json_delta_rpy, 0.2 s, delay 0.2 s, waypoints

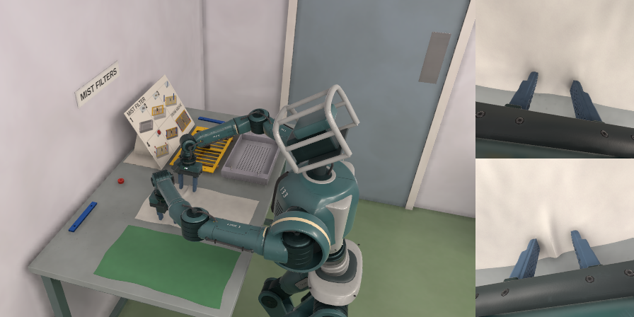R 565 -233 14, 1 11 -99, 100 -2 0, 50. L 566 -31 14, 0 -11 -99, -100 2 0, 51. Base. Camera -14 1104 1171, 22 -79 -57, -96 -28 2

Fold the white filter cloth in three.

{"right": {"position": {"x": -2.2, "y": -1.1, "z": -6.0}, "rotation": {"roll": 0.8, "pitch": 0.0, "yaw": -0.2}, "grip": 0.31}, "left": {"position": {"x": -1.9, "y": 0.5, "z": -6.0}, "rotation": {"roll": 0.2, "pitch": 0.4, "yaw": -0.4}, "grip": 0.31}, "base": {"forward": 0.0, "left": -0.3, "turn_left": 0.0}}
